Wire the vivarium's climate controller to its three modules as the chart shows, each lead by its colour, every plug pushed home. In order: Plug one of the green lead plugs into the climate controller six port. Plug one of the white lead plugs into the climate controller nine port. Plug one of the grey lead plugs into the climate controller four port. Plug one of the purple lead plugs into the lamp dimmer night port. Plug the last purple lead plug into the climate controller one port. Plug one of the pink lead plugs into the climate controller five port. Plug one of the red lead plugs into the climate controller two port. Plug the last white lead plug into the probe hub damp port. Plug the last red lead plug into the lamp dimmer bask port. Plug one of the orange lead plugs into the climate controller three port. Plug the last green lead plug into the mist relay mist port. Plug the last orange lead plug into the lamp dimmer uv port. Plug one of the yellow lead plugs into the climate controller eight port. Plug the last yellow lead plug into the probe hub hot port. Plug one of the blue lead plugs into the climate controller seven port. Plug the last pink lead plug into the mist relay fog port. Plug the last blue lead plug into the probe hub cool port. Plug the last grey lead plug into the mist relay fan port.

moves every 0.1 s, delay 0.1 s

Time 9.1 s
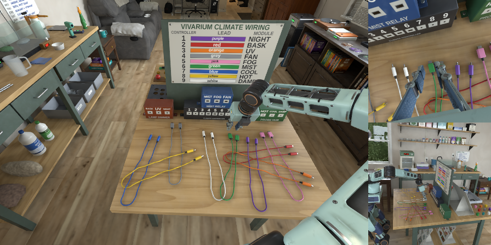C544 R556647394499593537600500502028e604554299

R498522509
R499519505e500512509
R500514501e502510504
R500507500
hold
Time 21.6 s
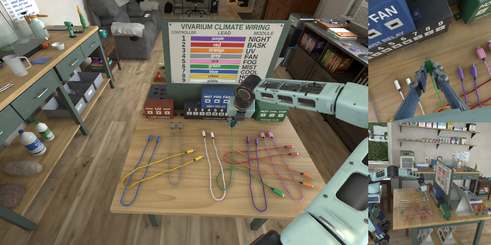C544 R555645402504593537599500489017e599554305

R482498526501494500500e487510521
R487504523501497500500e488511519
R493510516
R497514509
R500512504
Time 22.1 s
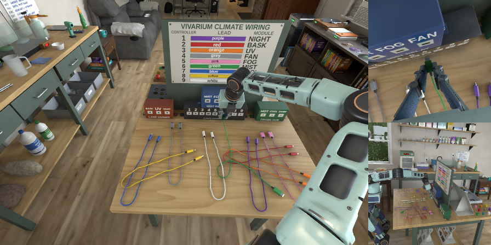C544 R547647414501593537600500497017e593560316

R501508502
R500504501
hold
hold
R500500500
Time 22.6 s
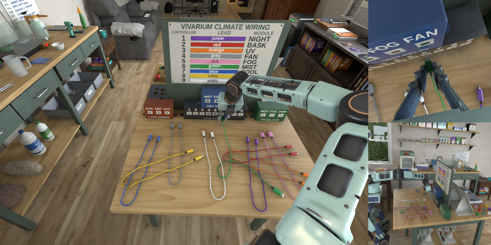C544 R547650415501593537600500497017e593562317

hold
R500500502
R499500504
R499500505
R500500506
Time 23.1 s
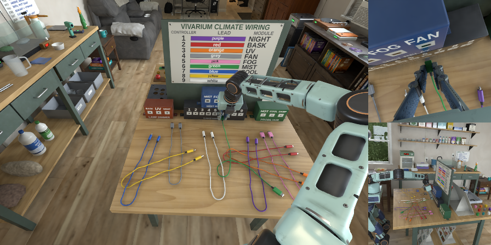C544 R547650416501593537600501497017e592562318

R501500506
R501500505
R501500506
R501500507
R500500509
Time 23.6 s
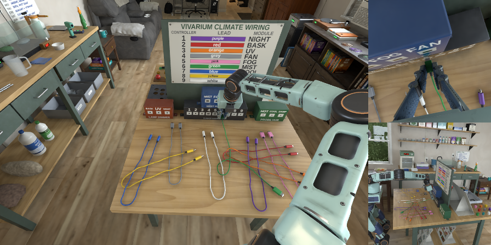C544 R547650418501593537600501497017e591563320

R500501510
R501501511e498506505
R501501510e499506504
R501501509
R500501509502500500500
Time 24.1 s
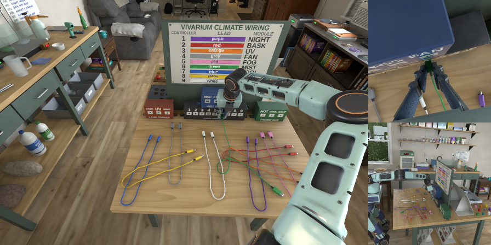C544 R547650420501593536600500497017e590565322

R500501507
R500501505
R500501503
R500501500
hold
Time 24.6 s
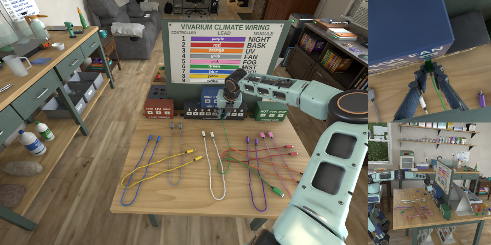C544 R547650420501593537600500497017e590564321

R500500500
hold
hold
R500500500500500500510
R500500500500500500505
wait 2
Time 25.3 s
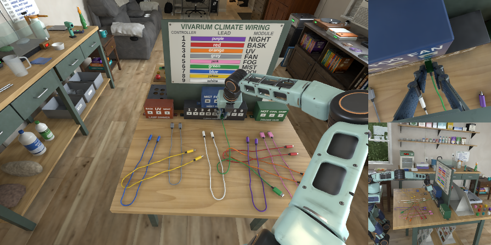C544 R547650419501593537600500497022e591564320

hold
R500493496
R499482491
R491476483500499500500e503483489
R479478475499498500500e502483489
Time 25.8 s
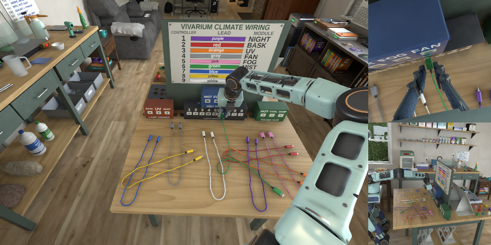C544 R547645417501593538600500497022e591561318

R470486472499496500500e499484492
R466494472500495500500e496486496
R467499475500496500500e495490499
R470501478499497500500e494493501
R474505482499497500500
